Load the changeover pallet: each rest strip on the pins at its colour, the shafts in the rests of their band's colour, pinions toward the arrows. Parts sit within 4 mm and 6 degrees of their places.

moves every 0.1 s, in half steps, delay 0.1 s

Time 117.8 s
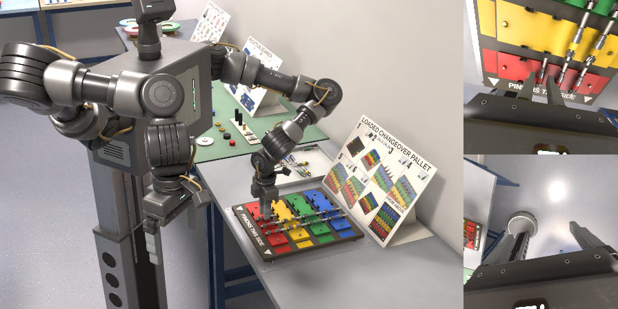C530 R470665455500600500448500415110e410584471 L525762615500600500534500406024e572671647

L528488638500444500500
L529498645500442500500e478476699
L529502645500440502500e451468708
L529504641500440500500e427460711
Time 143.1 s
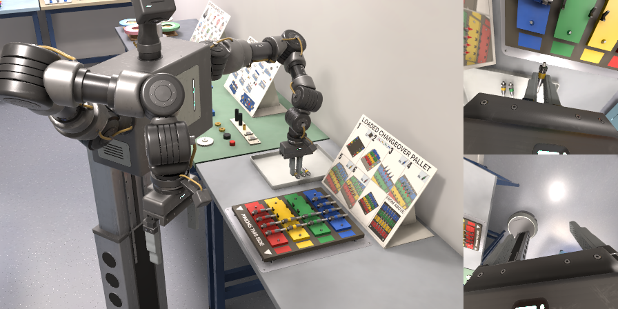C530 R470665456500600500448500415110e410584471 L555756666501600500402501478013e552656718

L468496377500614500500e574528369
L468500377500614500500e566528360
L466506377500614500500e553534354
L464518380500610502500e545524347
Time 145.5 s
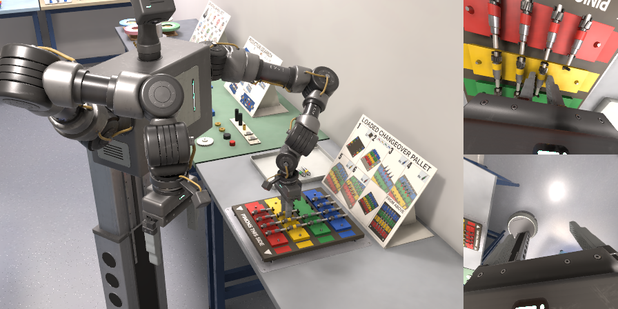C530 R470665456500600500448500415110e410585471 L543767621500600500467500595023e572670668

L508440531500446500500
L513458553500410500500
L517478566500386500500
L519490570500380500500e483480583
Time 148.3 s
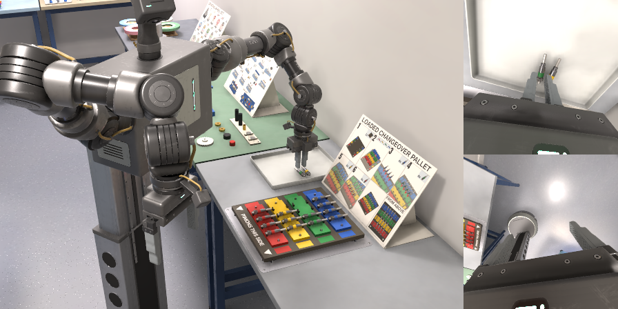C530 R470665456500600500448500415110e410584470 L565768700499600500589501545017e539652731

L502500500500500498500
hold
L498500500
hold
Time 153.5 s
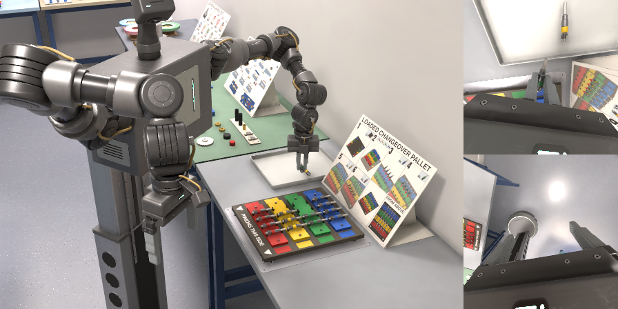C530 R470665455500600500448500415110e410584471 L562756675500600500599500489013e547654724

L492490360500594500500e582532384
L492500360500594500500e576534371
L492510362500592500500
L494524374500582500500
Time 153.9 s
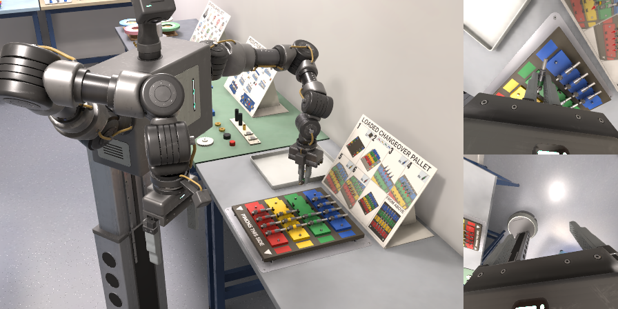C530 R470665456500600500448500415110e410584470 L561754648500600500574500432013e562661703

L494538394500570500500
L495544434500544500500
L496542472500520500500
L500528498
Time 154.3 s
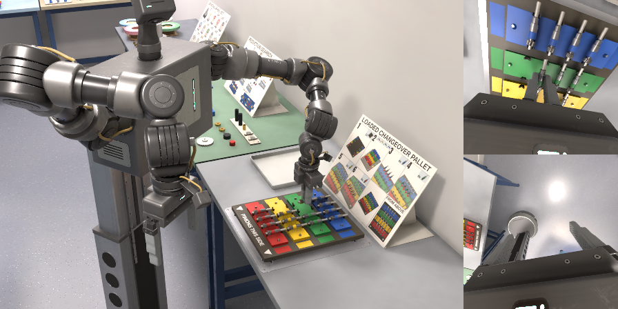C530 R470665455500600500448500415110e410584471 L560760627500600501534501406013e569668682

L500514502498500498500
L500504502
hold
hold
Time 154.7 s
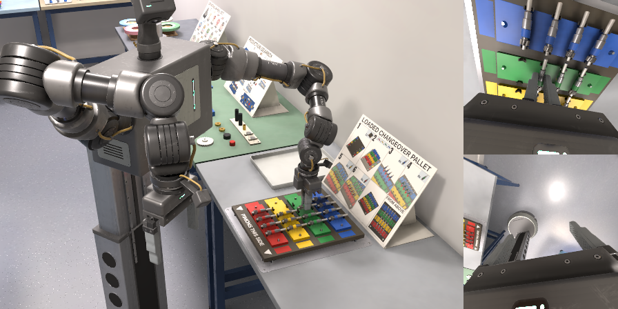C530 R470665456500600500448500415110e410584470 L560764627500600500533500405013e569671681

L500508500
L502514502
L502514502
L502508500500500500510
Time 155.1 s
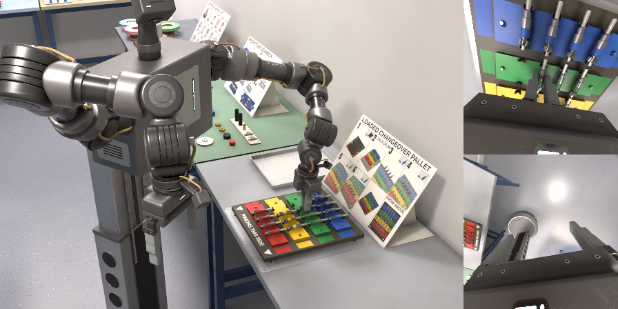C530 R470665455500600500448500415110e410584470 L560766627500600500533500406013e569671681

L500504500500500500504
L500498500
L501474504
L502450514
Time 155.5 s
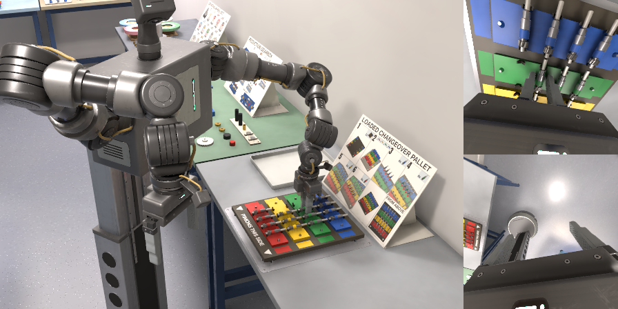C530 R470665455500600500448500415110e410584470 L560767627500600500533500406017e568672681

L510452557
L516468605
L522488636
L523496644500502502500e444458626
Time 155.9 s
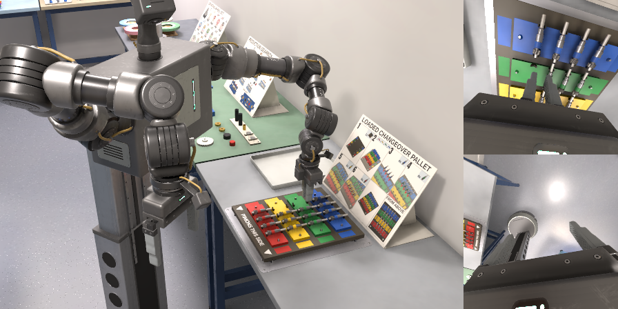C530 R470665455500600500448500415110e410584470 L562759636500600500533500406017e566666692

L523502644e438456615
L523502642500502500500
L522502638
L522504640
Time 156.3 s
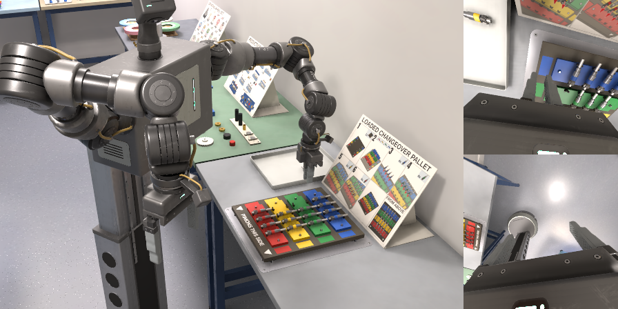C530 R470664456500600500448500415110e410584470 L566759664499600500532500405017e555658714

L523504642
L523506644
L523508644
L524508640500502500500
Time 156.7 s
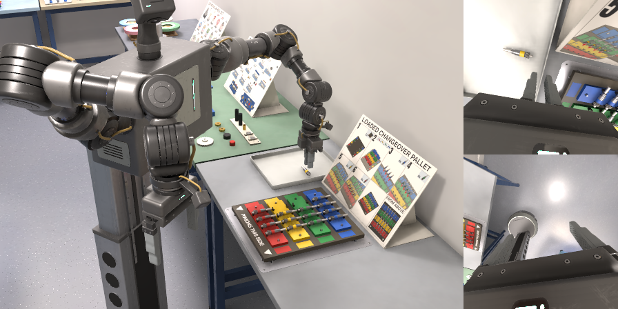C530 R470665455500600500448500415110e410584470 L571760691500600500532500405017e542651729

L524508638
L522510640
L522512640
L522514640
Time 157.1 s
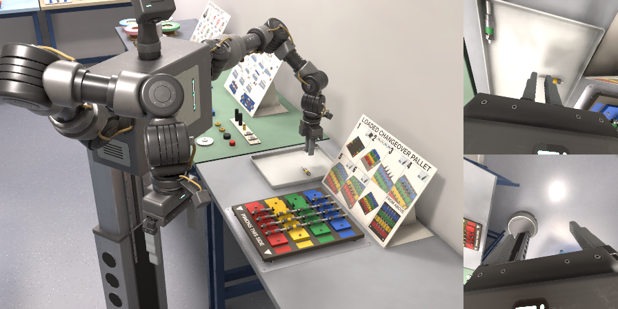C530 R470665455500600500448500415110e410584470 L575761718499600500531500405017e535648734

L522518634
L520524618502502498500
L514532575
L506536533
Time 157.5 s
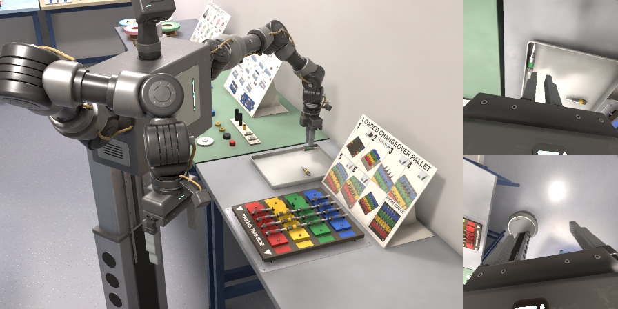C530 R470665456500600500448500415110e410584470 L579765744500600499530500405017e536650733

L501528506500500500500
hold
hold
hold
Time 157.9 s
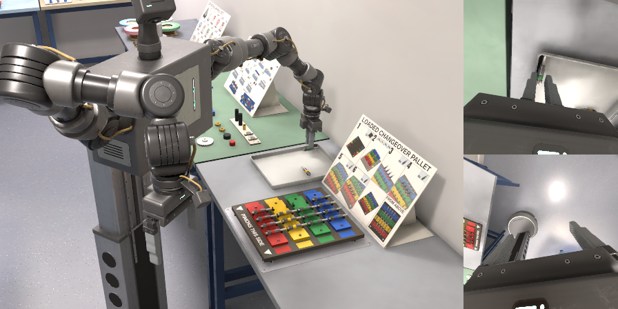C530 R470665455500600500448500415110e410584470 L580770748500600500530500405017e539654731

hold
hold
hold
L502500498500500500490
hold
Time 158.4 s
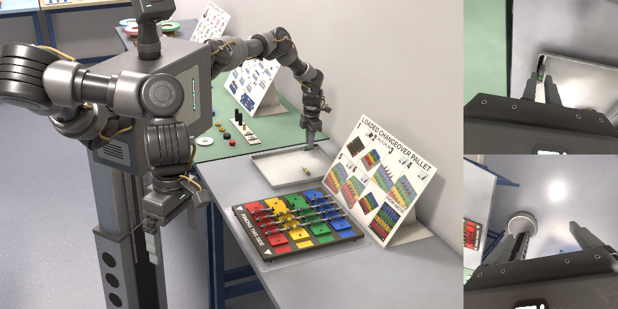C530 R470665456500600500448500415110e410584470 L580770748500600500530500405017e539654731

L503502496500498500500
L505506493
L505512493500498500500
L501516496
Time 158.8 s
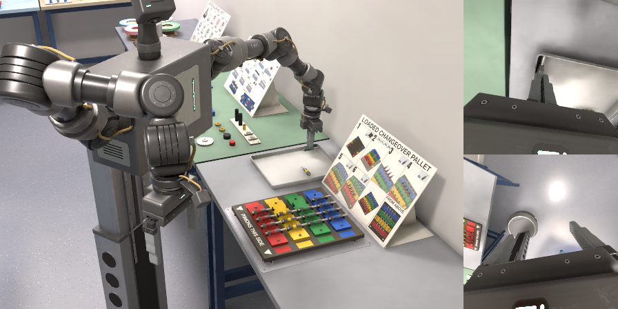C530 R470665456500600500448500415110e410584470 L581771747500600500531500405003e539655730

L500514498
L500510500
hold
hold
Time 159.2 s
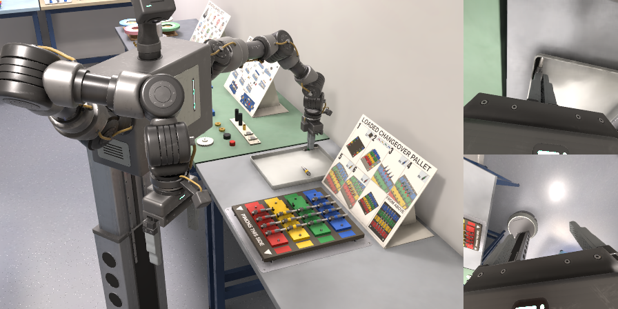C530 R470665455500600500448500415110e410584470 L581773747500600500531500405003e540657729

hold
hold
L503506490
L506504481
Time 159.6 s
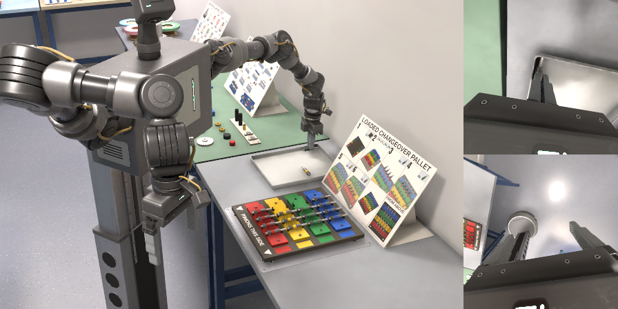C530 R470665455500600500448500415110e410584470 L581773747500600500531500405003e540657729

L506498481
L501490492
L497484508
L492484519500500500513
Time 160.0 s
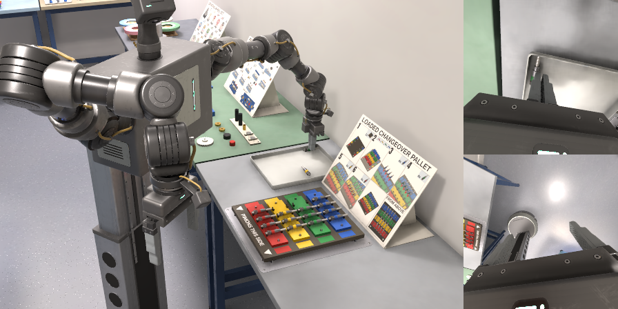C530 R470665455500600500448500415110e410584470 L582772744500600500531500405003e540656729

L494490517
hold
hold
hold
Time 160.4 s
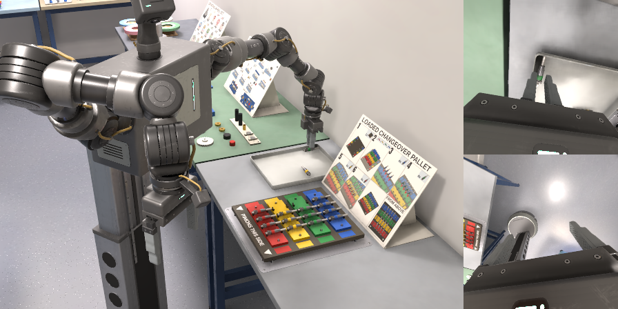C530 R470665456500600500448500415110e410584470 L581770747500600500531500405016e539655730

hold
hold
hold
L498500500500500500490
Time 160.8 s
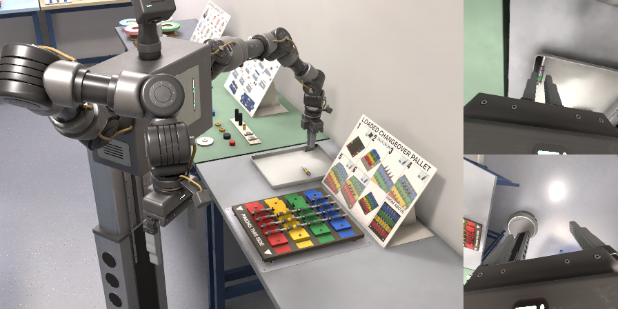C530 R470665456500600500448500415110e410584470 L581770747500600500531500405016e539655730

hold
hold
hold
L500504498500496500500
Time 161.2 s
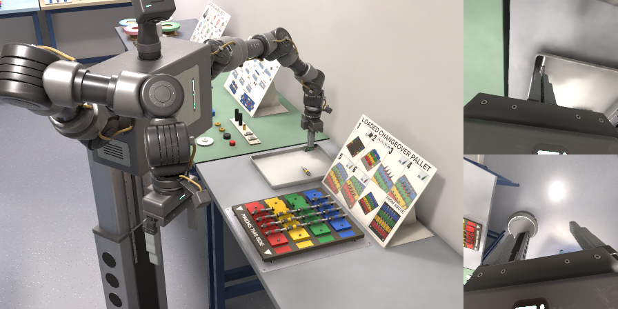C530 R470665455500600500448500415110e410584470 L581770747500600500531500405002e539655730

L498514498500492500500
L498518498500492500500
L500516500
L500510500
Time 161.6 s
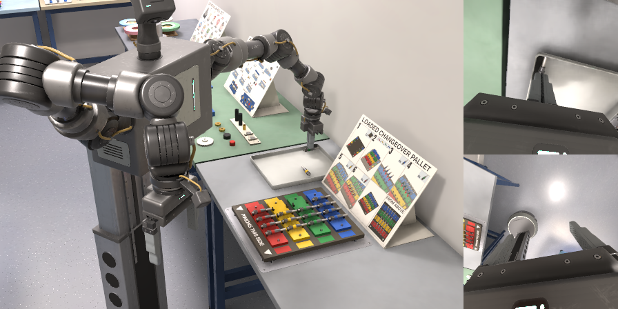C530 R470665456500600500448500415110e410584470 L580773747500600500535500406002e540656730

hold
hold
hold
L503506494500500500500
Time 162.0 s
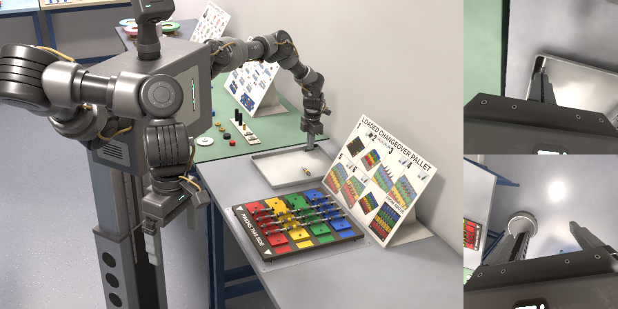C530 R470665455500600500448500415110e410584470 L580773747500600500535500406002e540657729

L506504485
L509504479
L509504477
L506498485
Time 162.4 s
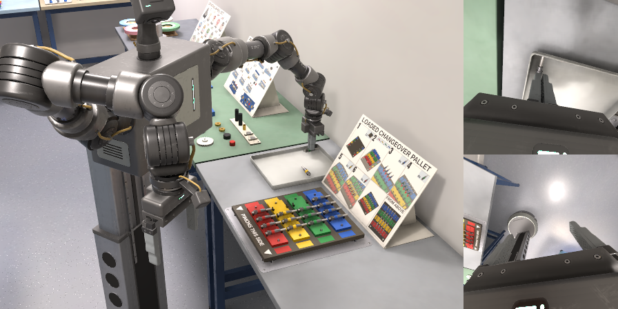C530 R470665455500600500448500415110e410584470 L581773744500600500535500406003e540657729

L503490494
L499486506
L496484513500500500518
L493490511
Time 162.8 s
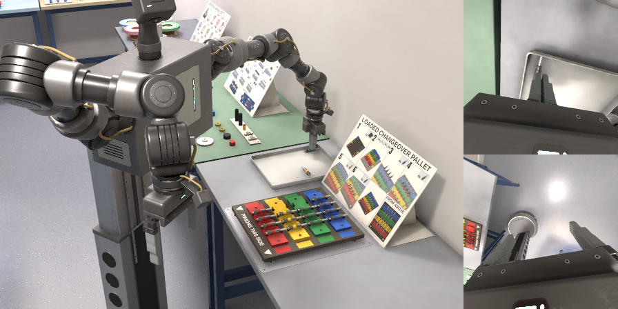C530 R471665456500600500448500415110e410584470 L582771743500600500535500406002e540655730

hold
hold
hold
hold
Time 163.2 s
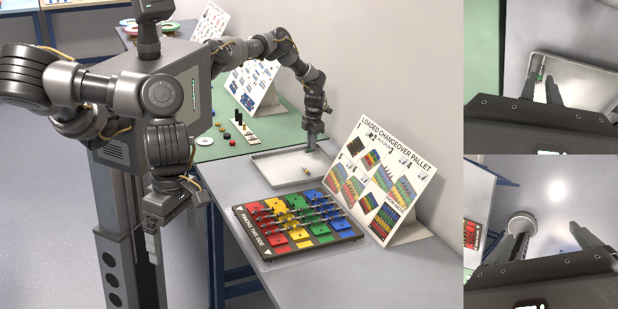C530 R470665455500600500448500415110e410584470 L581770744500600500535500406020e539655730

hold
hold
hold
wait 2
L500518500
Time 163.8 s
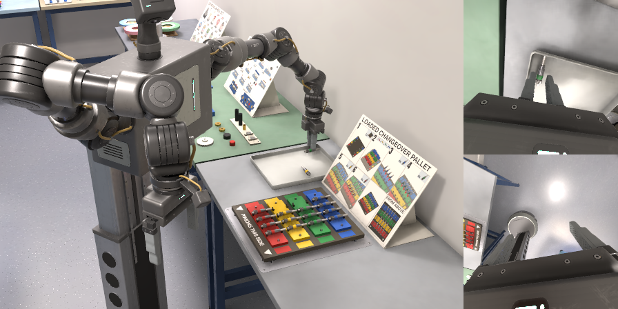C530 R470665455500600500448500415110e410584470 L581770744500600500535500406020e539655730

L500532500
L500532500
L500518502
L500508500
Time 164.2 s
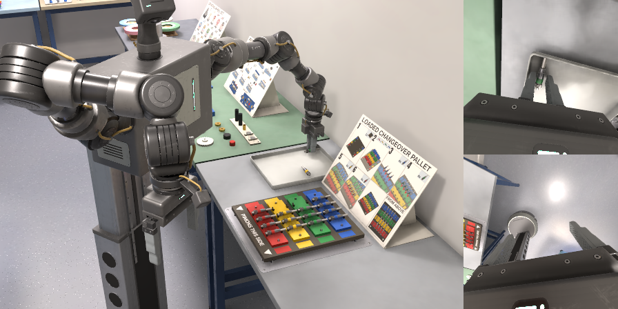C530 R470665456500600500448500415110e410584470 L581775744499600500535500406020e541658728

hold
hold
L500500500500500500486
hold
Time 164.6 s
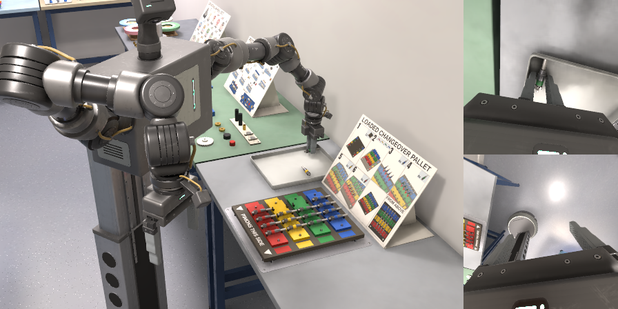C530 R470665455500600500448500415110e410584470 L581776744500600500535500406020e541659728

hold
hold
hold
hold
L496494499
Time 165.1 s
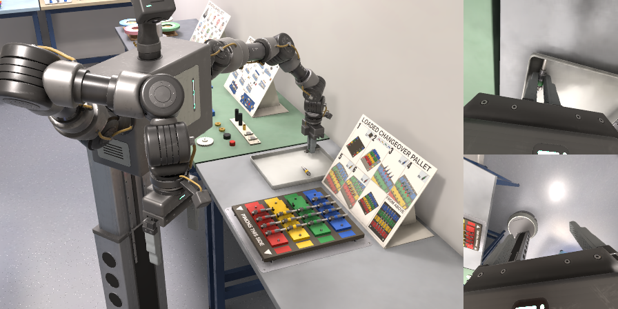C530 R470665456500600500448500415110e410584470 L581776745500600500535500406013e541659728

L494484497
L495460495
L496442484
L487436445
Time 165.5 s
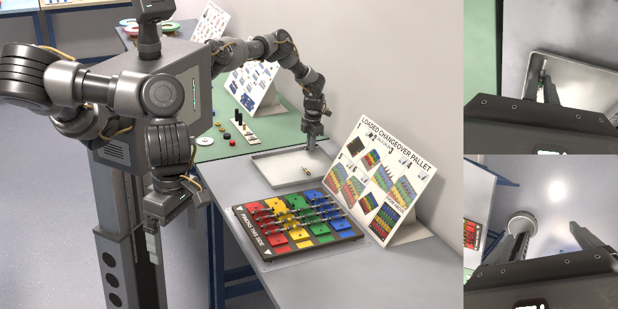C530 R471665456500600500448500415110e410584470 L581771744500600500535500406013e540656730

L477444398
L470456367
L467464359
L467474359
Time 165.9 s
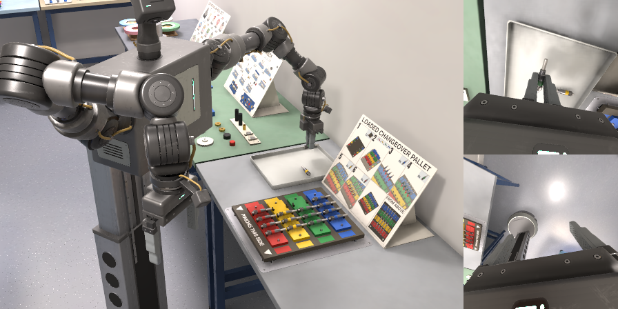C530 R470665456500600500448500415110e410584470 L576761725500600501535500406013e535647734

L469478357498502500500
L469482357
L467484357
L469488355
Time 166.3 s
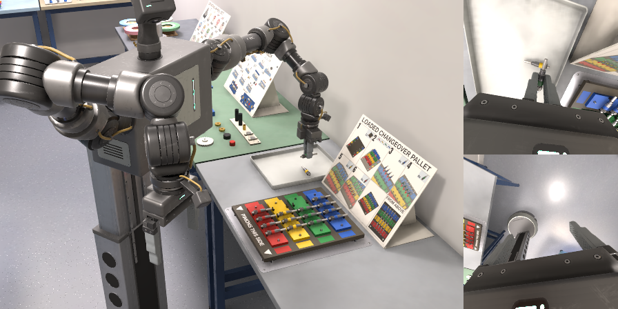C530 R470665456500600500448500415110e410584470 L570757698500600500534500406013e537648733

L469490355500502502500e563540441
L469494355
L469496357
L467504355
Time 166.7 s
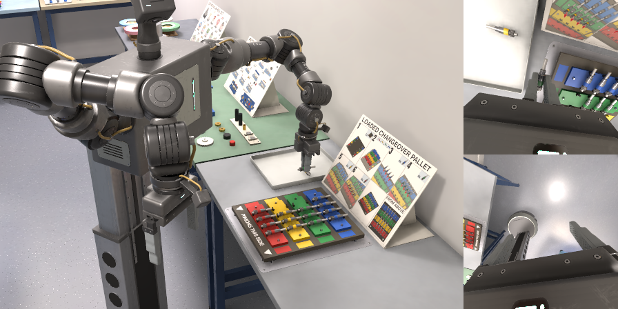C530 R470665456500600500448500415110e410584470 L565755670500600500534500406013e548655723

L467508359500502500500
L468520367e565550379
L473530383e557534380
L482540422e535528413
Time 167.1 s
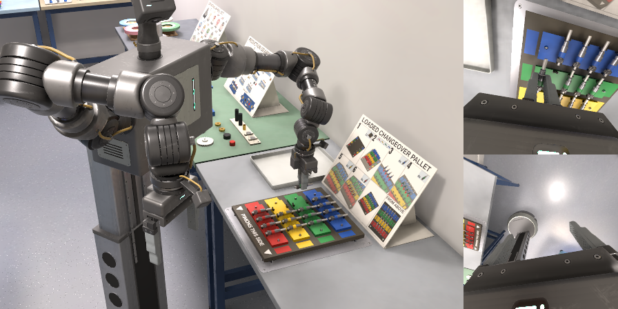C530 R470665456500600500448500415110e410584470 L558757644500600500533500406013e561665702

L493540463e512524456
L497530492e500516488
L498514500
hold
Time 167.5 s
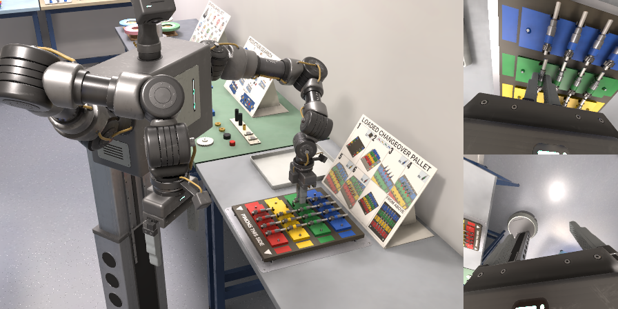C530 R470665455500600500448500415110e410584470 L557764636500600500533501406013e566670690

hold
L500500500
hold
hold
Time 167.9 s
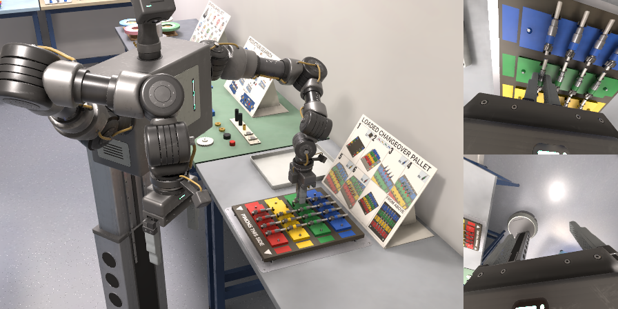C530 R470665455500600500448500415110e410584470 L557764636500600500533500406013e566670691

L500508502
L500516502
L500514500
L500508500500500498511
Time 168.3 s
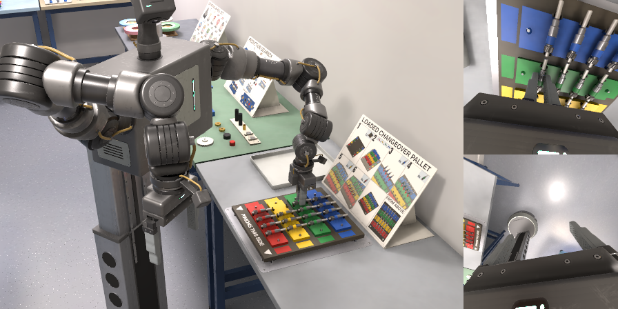C530 R470665456500600500448500415110e410584470 L557766636500600500533500406013e565671691

hold
hold
hold
L500494500
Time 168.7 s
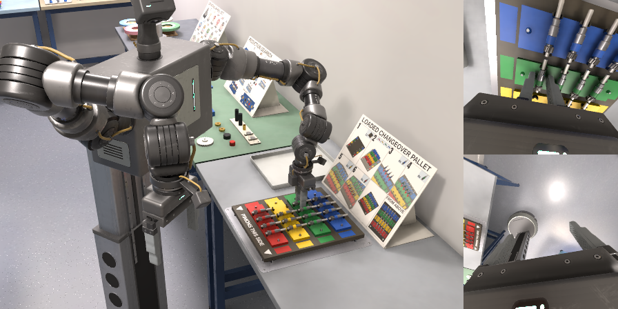C530 R470665455500600500448500415110e410584470 L557767636501600500533500406024e565672691

L500470502
L503446510500494500500
L513442551500464500500
L521454596500432500500
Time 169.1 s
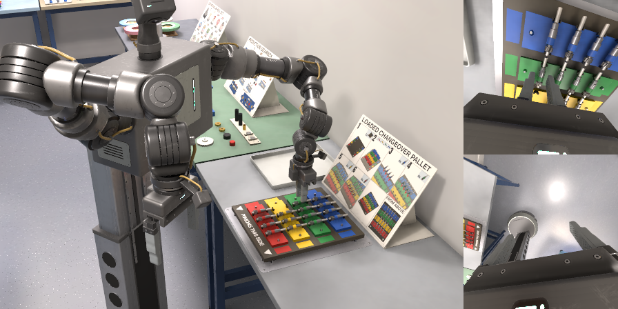C530 R470665455500600500448500415110e410584470 L557760637501600500536500407024e566669692

L527478632500412502500
L529496643500404502500
L532512649500402500500
L531518645500402500500
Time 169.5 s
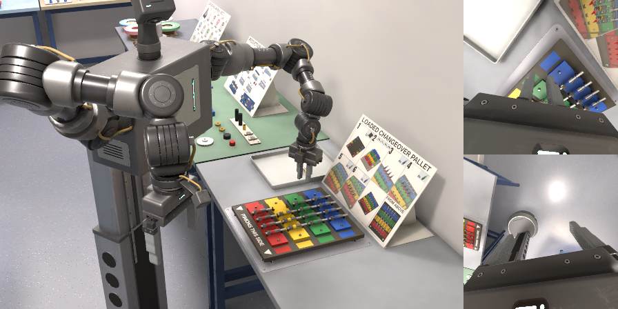C530 R470665456500600500448500415110e410584470 L563757662500600500581500442024e556660712

L532522639500402500500
L532526639500404500500
L529534631502410498500
L525540618502420498500
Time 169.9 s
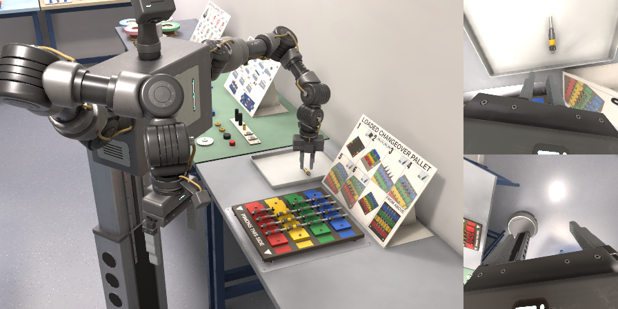C530 R470665455500600500448500415110e410584470 L569761689499600500600501502024e543654727

L516544577500448498500
L507542537500476500500
L501530506
hold
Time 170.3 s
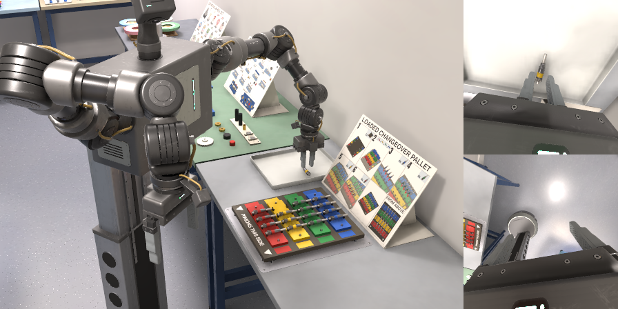C530 R470665456500600500448500415110e410584470 L571770702500600500594500533024e540653730

hold
hold
hold
L500516502
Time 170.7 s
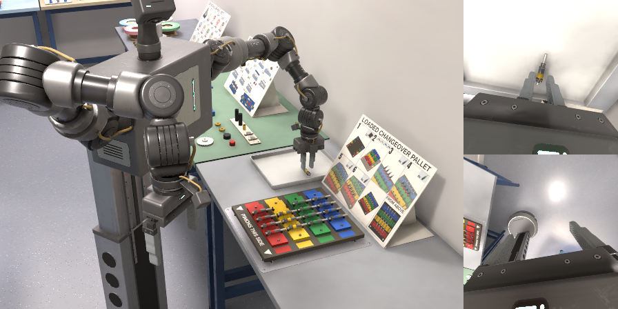C530 R470665455500600500448500415110e410584470 L571770702500600500594500533024e541654729

L500532502
L498532500500502500500
L500520500
hold
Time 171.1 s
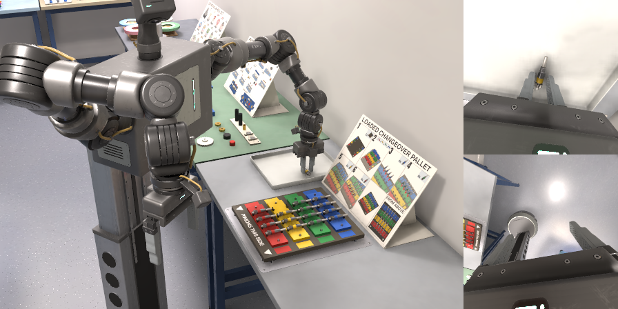C530 R470665455500600500448500415110e410584470 L571775702500600500595500532024e542657728

hold
hold
L498500500500500500483
L500500500
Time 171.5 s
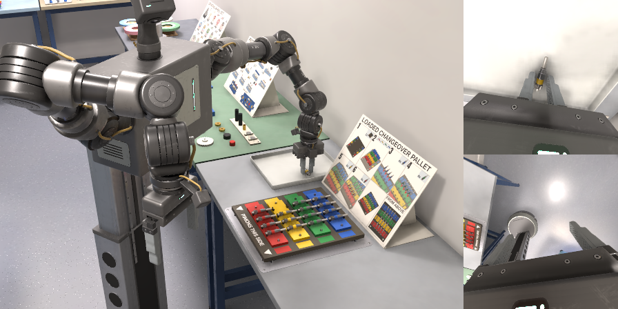C530 R470665456500600500448500415110e410584470 L571776702500600500595500532024e542657727

hold
hold
hold
hold
L498472498
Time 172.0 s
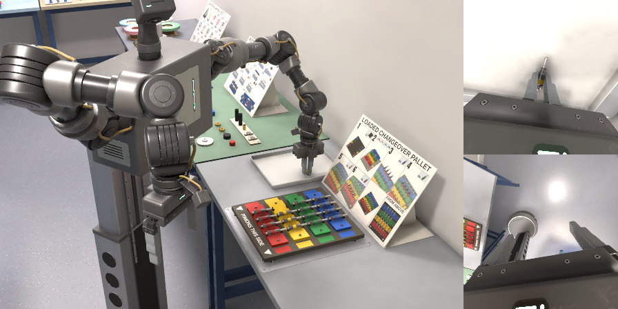C530 R470665456500600500448500415110e410584470 L571776702500600500595500532013e542657727

L494446489500506500500
L480430452500528500500
L460436412498554500500
L447446384500572500500
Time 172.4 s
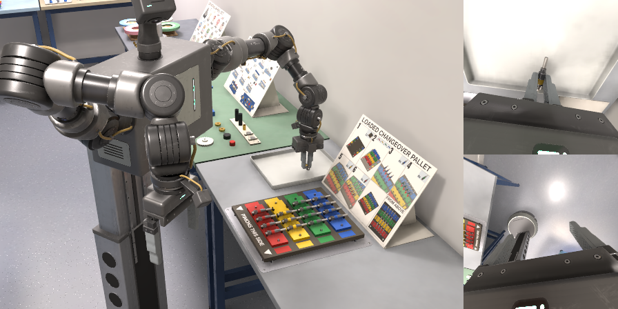C530 R470665456500600500448500415110e410584470 L569766697500600500598500521013e540653730

L443456376500578500500e534510469
L443466370500580502500
L445472370500582502500
L441480371500582502500
